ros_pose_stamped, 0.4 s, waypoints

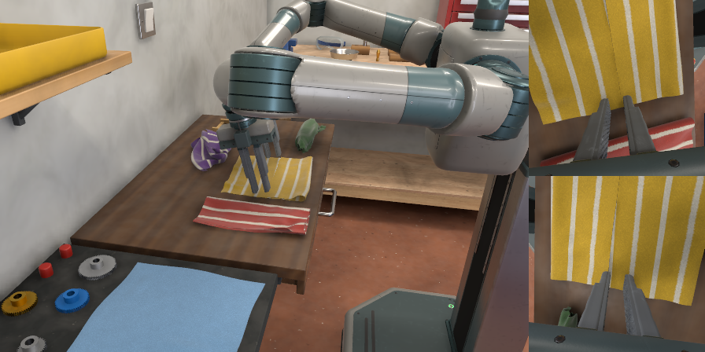R 535 -83 836, -24 1 -97, 97 0 -24, 20. L 524 132 835, -25 0 -97, -97 1 25, 20. Base. Camera 325 1048 1333, 18 -88 -45, -98 -21 1
right_pose: {position: {x: 0.5349, y: -0.0826, z: 0.8365}, orientation: {x: -0.701, y: -0.703, z: 0.084, w: 0.088}}
right_gripper: {position: 0.0196}
left_pose: {position: {x: 0.5245, y: 0.1316, z: 0.8354}, orientation: {x: 0.699, y: -0.705, z: -0.088, w: 0.086}}
left_gripper: {position: 0.0196}
base: {forward: 0.0000, left: 0.0000, turn_left: 0.000}

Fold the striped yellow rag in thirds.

right_pose: {position: {x: 0.5564, y: -0.0828, z: 0.8530}, orientation: {x: -0.703, y: -0.706, z: 0.060, w: 0.060}}
right_gripper: {position: 0.0248}
left_pose: {position: {x: 0.5453, y: 0.1277, z: 0.8520}, orientation: {x: 0.702, y: -0.708, z: -0.059, w: 0.059}}
left_gripper: {position: 0.0266}
